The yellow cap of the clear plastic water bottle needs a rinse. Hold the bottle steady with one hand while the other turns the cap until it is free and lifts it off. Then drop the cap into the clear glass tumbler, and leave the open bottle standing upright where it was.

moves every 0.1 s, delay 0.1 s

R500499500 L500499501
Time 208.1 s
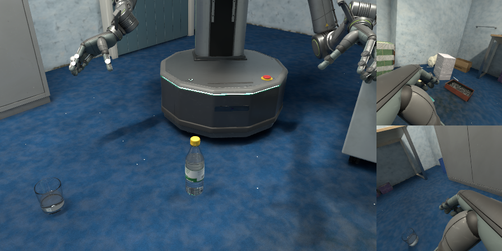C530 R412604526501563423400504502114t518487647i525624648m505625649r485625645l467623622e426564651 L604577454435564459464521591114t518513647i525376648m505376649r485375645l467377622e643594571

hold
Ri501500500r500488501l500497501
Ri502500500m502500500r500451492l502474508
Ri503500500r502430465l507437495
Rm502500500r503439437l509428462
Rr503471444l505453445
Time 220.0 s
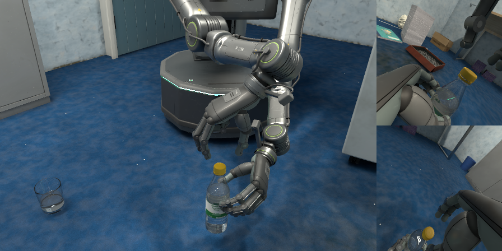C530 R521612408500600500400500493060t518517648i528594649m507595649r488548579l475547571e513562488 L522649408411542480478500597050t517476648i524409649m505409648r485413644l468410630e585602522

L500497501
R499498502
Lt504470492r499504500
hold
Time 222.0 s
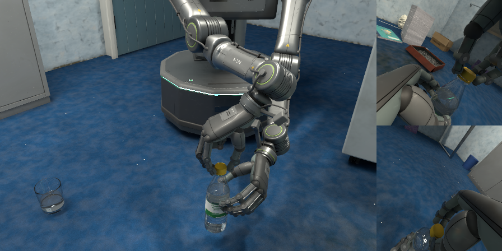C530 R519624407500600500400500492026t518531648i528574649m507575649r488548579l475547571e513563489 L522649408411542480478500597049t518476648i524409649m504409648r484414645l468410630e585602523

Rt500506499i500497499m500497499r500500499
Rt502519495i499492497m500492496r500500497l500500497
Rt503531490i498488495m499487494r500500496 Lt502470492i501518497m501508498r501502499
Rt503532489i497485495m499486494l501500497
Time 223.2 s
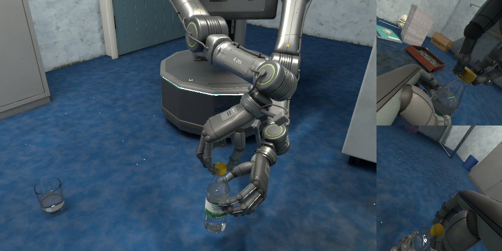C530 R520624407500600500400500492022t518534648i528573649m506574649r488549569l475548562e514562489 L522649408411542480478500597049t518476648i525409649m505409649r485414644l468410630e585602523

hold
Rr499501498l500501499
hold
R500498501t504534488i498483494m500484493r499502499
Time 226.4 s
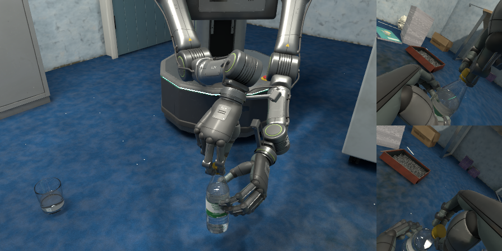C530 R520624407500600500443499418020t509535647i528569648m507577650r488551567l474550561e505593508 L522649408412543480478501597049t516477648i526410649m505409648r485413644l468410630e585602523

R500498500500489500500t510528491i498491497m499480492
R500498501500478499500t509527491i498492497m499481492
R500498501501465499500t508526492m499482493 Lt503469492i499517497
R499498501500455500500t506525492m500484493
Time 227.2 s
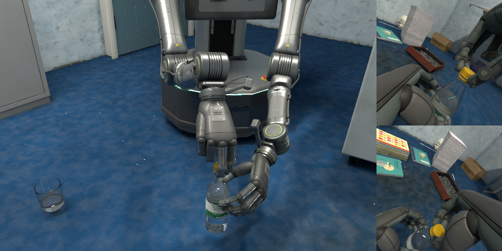C530 R520624408499600500527501404021t518534648i529571649m507575649r488551567l474550561e488598508 L522649408412542479478500597049t517476648i525409649m505409648r485414644l468410630e585602523

R499498501500447499500t501523493i497491497
R499497500500448498500
R499497500500449498500
R499497500500451499500
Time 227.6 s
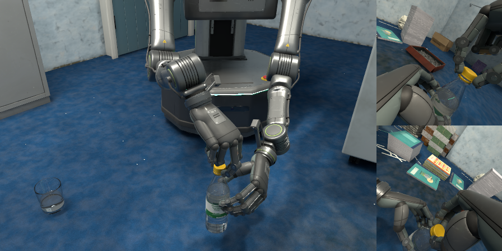C530 R520624408499600500579500439022t518534648i528571649m507575649r488551567l474550561e478590499 L522649408412542479477500597049t518476648i525409649m505409648r485414644l468410630e585602523

R499497501501455499500
R500497501501468499500
R500497501501483499500
hold
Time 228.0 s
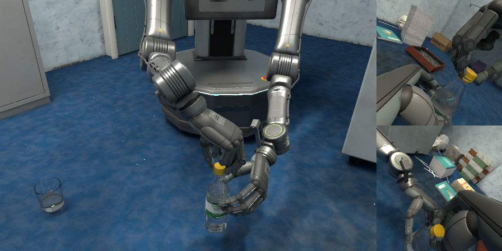C530 R520623408500600500597500477022t518534648i528571649m507575649r488551567l474550561e476579490 L522649408412542480478500597049t518476648i525409649m505409648r485414644l468410630e585602523

hold
Rt499518495i499493498m501489496
Rt499514496i499495498m501492496
Rt499506499i500498499m500496499
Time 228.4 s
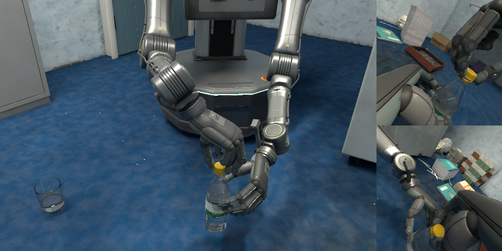C530 R520623408500600500598500478022t518533648i528572649m508575649r488551567l474550561e476578490 L522649408412542480478500597049t518476648i525409649m505409648r485414644l468410630e585602523

Rt500501500i499500500m499500500
R500499500500499500500t500499500i499500500m499500500
Ri500501500m500501500
R500499501499505500500i500501500
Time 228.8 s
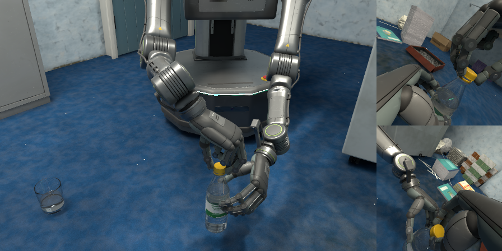C530 R520623408500600500598500479026t518531648i527573649m507576650r488551567l474550561e476578490 L522649408412542480478500597049t518476648i525409649m505409648r485414644l468410630e585602523

R501498501499514500500t500499500i500502500m500503500
R501499501500526500500t500495500i500508500m500506500r500499502l500499502
R502499500500537500500t500491499i500514499m500509499r500497504l501497503
R501499500500545500500t500493500i501512500r500496505l501498507
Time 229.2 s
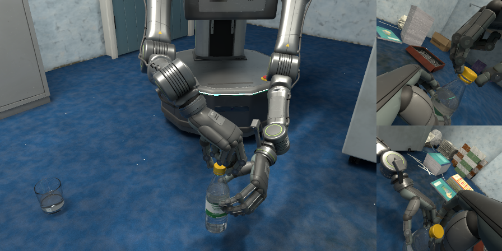C530 R520623408500600500589500454037t518526648i528581649m507582649r488550569l474548562e476586495 L522649408412542480478500597049t518476648i525409649m505409648r485414644l468410630e585602523

R501499499499549500500t500498500i501506500r500498507l501499504
R501498499499551500500t500502500l500500503
R501499499500552500500i500499500r500499504l500500502
R501498499500553500500r500500503
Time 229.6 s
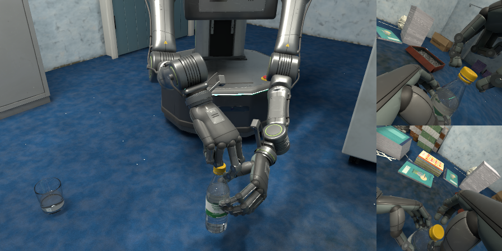C530 R520623407501600501538500408043t518525648i528586649m507586649r488547576l474547568e483596505 L522649408412542480478501597049t518476648i525409649m505409648r485414644l468410630e585602523

R500498499500554501500l500500502
R500499500500555501500r500501502l500500502
R500498500499555502500
R500498500500554502500r500500501l501500501
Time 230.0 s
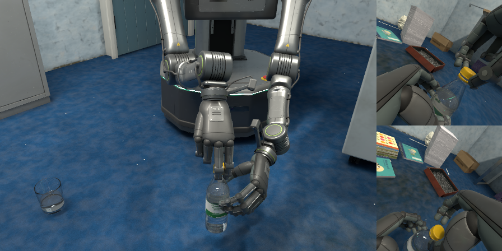C530 R520623407502600500480501402043t518525648i528586649m507586649r488548578l474547570e497597509 L522649408412542480478501597049t518476648i525409649m505409648r485414644l468410630e585602523

R500498500500553502500l501500501
R500498500500552502500l501499501
R500498501500549502500
R499498501500545502500
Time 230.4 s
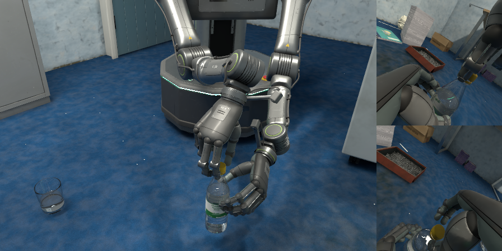C530 R520623406501600500421501438043t518525648i528586649m507586649r488548578l475546571e507587503 L522649408412542479478501597049t518476648i525409649m505409648r485414644l468410630e585602523

R500498502501541501500
R500498502501536501500
R500498501501531501500
R499498501500527500500
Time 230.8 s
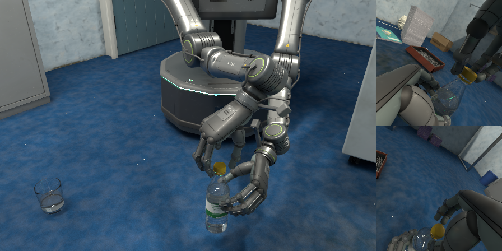C530 R520624407500600500404500473043t518525648i528586649m507586649r488548578l475546571e512572494 L522649408412542479478501597049t518476648i525409649m505409648r485414644l468410630e585602523

R499497501500521500500
hold
hold
R499499502
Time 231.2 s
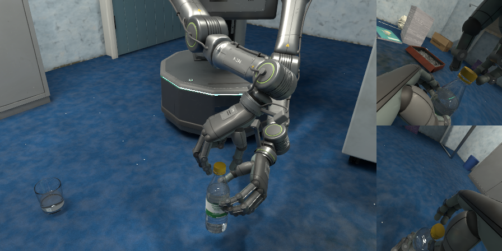C530 R520623407500600500400500492043t518525648i528586649m507586649r488548578l475546571e513562488 L522649408412542479478501597049t518476648i525409649m505409648r485414644l468410630e585602523

hold
hold
hold
Rt500503500i500497500m501497500
Rt500504500i500496500m501496500
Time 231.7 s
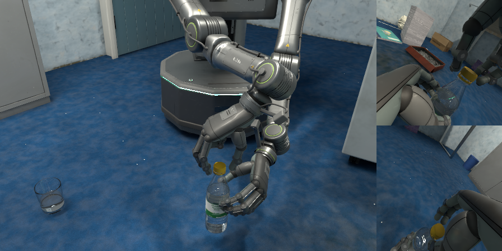C530 R519623407500600500400500492042t518526648i528586649m507586649r488548578l475546571e513562489 L522649408412542479478501597049t518476648i525409649m505409648r485414644l468410630e585602523

Ri500496500
R500498501500499500500t499504500i500496500m500496500
Ri500496500m500496500
Rt500503500i500496500m500496500
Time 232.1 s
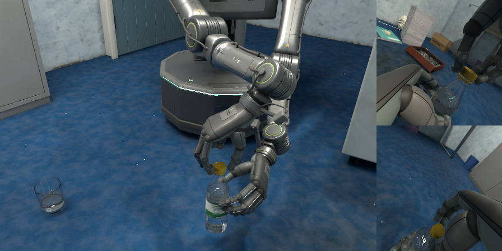C530 R520623407500600500400500491032t518531648i528580649m508580649r488548578l475546571e513563489 L522649408412542479478501597049t518476648i525409649m505409648r485414644l468410630e585602523

Rt500503500i500496500m500496500
R500499502500498500500t500504500i500496500m500496500
R500499501500490500500i500496500m500501500
R500499501500481500500t500499500i500496500
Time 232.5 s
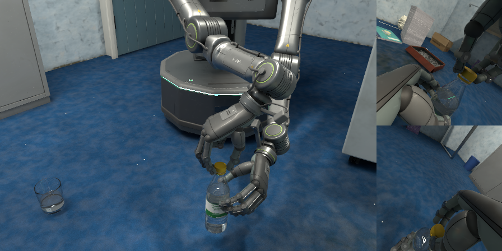C530 R520623407500600500401500484026t518533648i528575649m508579649r488548578l475546571e513565490 L522649408412542479478501597049t517476648i525409649m505409648r485414644l468410630e585602523

R499499501500472500500i500495500
R499498502499466500500i500495500
R499498502499463500500t500503500i500499500m500499500
R499497501499459500500t500511498i499498499m499496499r500501498l500501498
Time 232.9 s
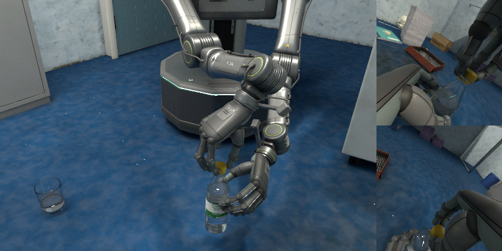C530 R520623407500600500416501446026t519532648i529572650m508579649r488548578l475546571e510581499 L522649408412542479478501597049t517476648i525409649m505409648r485414644l468410630e585602523

R500498501499455500500t501518496i499495498m499493498r500500496l501500497 Lt504470492
R500498501499451500500t501518495i498492497m499492497
R500497501499449500500t500517495i498490497m500491497r500500496l501501497
R499497501499447500500m500490497r500500497l501501497
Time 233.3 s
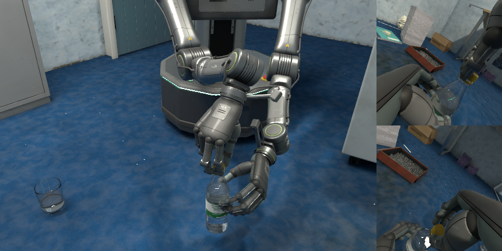C530 R520623407500600501454501411021t520536648i528572649m507578649r489548575l475547567e503594508 L522649408412542479478501597049t518476648i525409649m505409648r485414644l468410630e585602523

R499497500499446500500t499516495i499490497r500500497
R499497500499445500500m500491497r500500497l500500497 L501498501
R499496500499445499500
R499496501500445499500t498517495i498492497r500501497l500500497 L501498501500500501500
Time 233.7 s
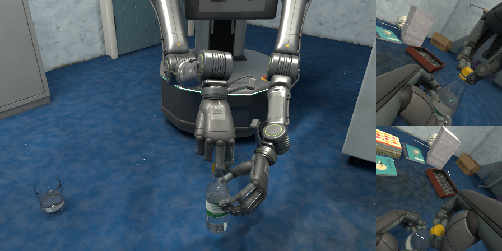C530 R520623407499600500526500404021t519536648i528571649m507577649r489548571l475548564e490597508 L522649408412543479478501597049t519476648i525409649m505409648r485414644l468410630e585602523

R499496500500446499500
R499495500500447499500r499501497l500501498
R499495500500448498500
R499495500500449498500 Lt501470492i499518496r500502500
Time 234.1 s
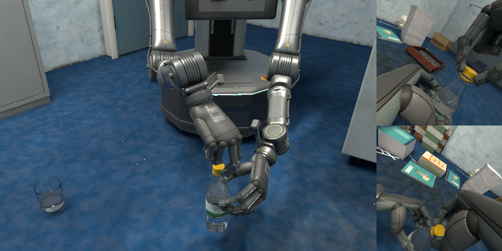C530 R520623408498600500574501433021t519535648i528571649m507577649r488549568l474548561e478591500 L522649408412542479477500597049t519476648i525409649m505409648r485415644l468410630e585602522

R499495500501451498500r500502499l500501499
R499494500500461499500
R499494500500476499500
R500496500
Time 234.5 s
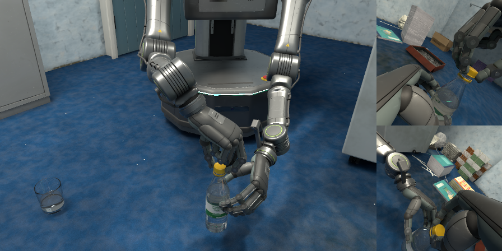C530 R520622407500600499597500477021t518536648i528571649m507578649r488550567l474549561e476579490 L522649408412542480477500597049t519476648i524409649m505409648r485414644l468410630e585602522

Lt500470492
R500498500
hold
hold
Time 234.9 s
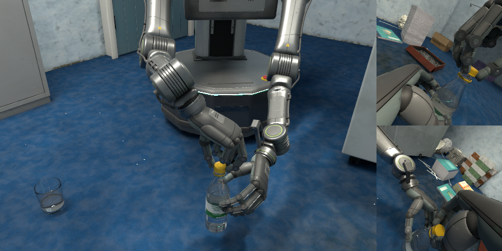C530 R520622407500600500598500479021t518536648i528571649m507578649r488550567l474549561e476577490 L522649408412542480478500597049t519476648i524409649m504409648r485414644l468410630e585602522

R500494500
R500489500500502500500
R500482500500508500500
R500480501500514500500t500514496i499494498m500492497r499501499
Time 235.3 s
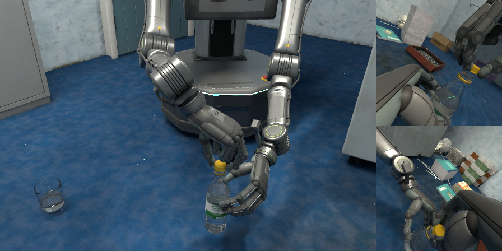C530 R519619407500600500597500476021t517536648i528571649m507578649r488550567l474549561e476578490 L522649408412542480478500597049t517476648i524409649m504409648r485414645l468410630e585602523

R500484502500512500500t500511497i500496499m500493498
R501491502500507500500t500513496i500495498m500492497
Rt500516496i499494498m500491497 L500497501
Rt500512497i499496499m500493497
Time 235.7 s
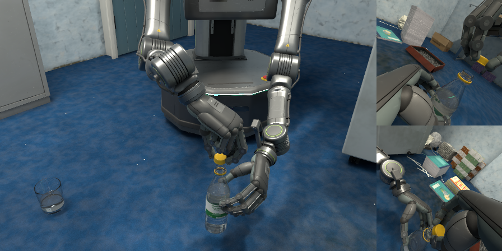C530 R520615407500600500594500465021t517535648i528571648m507578649r488551566l474549560e475580491 L522649408412542479478500597049t517476648i524409649m504409648r485414645l468410630e585602523

R500499500
hold
hold
hold
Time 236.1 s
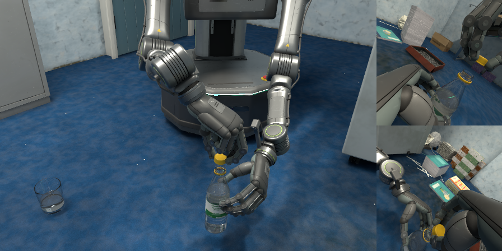C530 R520615407500600500594500465022t517535648i528571649m508578649r488551566l474549560e475580491 L522649408412542479478500597049t517476648i524409649m504409648r485414645l468410630e585602523

hold
hold
R500499500
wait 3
R488497504499501501500t502512497 L493496499500502500500
R474496509497502501500 L486496499500505500500
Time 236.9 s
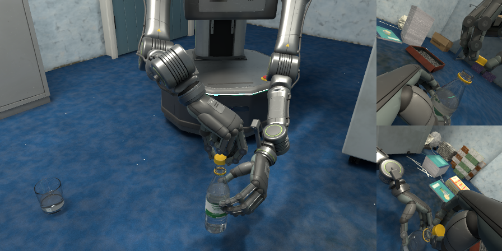C530 R519615407500600500594500465022t517535648i528571649m508578649r488551566l474549560e475580492 L522649408411542480478500598049t517476648i524409649m504409648r485414645l468410630e585602522

R455497515495503501500 L479495510500510500500
R443500518494504501500t501513496i499495498m500492497 L478496524500514500500
R435504520493505502500t501515496i499494498m500491497 L480497540500519500500
R434507521493505503500t501517495i499493497 L483498550500523500500
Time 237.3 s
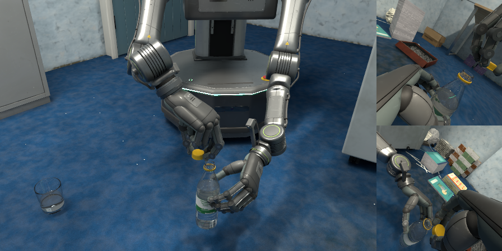C530 R497615413498600491592499460021t518535648i528571649m508578649r488551566l474549560e460589500 L513648418409542497497500600049t517476648i524409649m505409648r485413645l468410630e584601522

R435510521492506504500m499490496 L488500555500526500500
R435512521492506504500t501517495 L491501556500527500500
R435515521491506503500 L493502555500527501500
R435517520490506503500 L494504555500527501500
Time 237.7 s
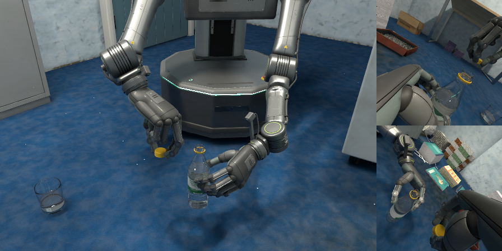C530 R474620420493598481588497453021t518535648i528571648m507578648r488551566l474549560e442596513 L509650439413543526528500596049t517476648i524409649m505409648r485413645l468410630e585606527

R437518520490507503500 L495507552500525501500
R437519520490507504500 L497509548500522500500
R438520520490507504500t501516496i499494499m500491497 L498511541500518500500
R437522520490507504500t501514496i499495499m500492497 L498512534500515501500
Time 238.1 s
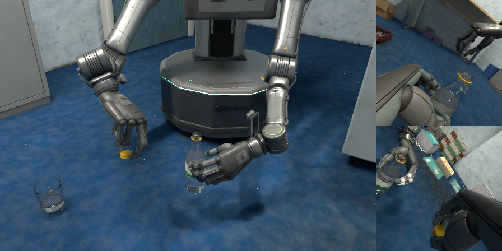C530 R454626426487595471585495447021t518536648i528571648m507578648r488551566l474549560e424600530 L508653454421543545550500587049t517476648i524409649m505409648r485413645l468410630e585607529

R438523520490507504500t500513497 L499513523500511501500
R438525520490507504500t500512497i499496499m500493498 L500512514500507500500
R439526519490506504500t500513497i499495499 L501508506500504500500
R439527519490506503500 Lr501504499
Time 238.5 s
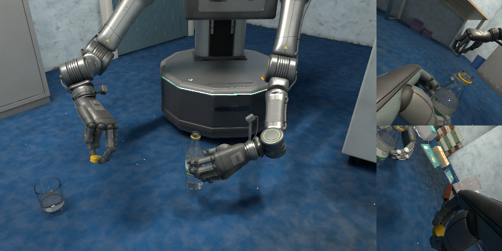C530 R428636433480589460580491441021t518536648i528571649m507578649r488551566l474549560e411599548 L508658461426542553559501581049t517476648i524409649m505409648r485413645l468410630e585606527

R440529519490507503500t501515496i499494498m500491497
R441530519490507503500t501513497i499495498m500492497
R443533518491506504500
R444534518492505504500t501515496i499494498m499491497
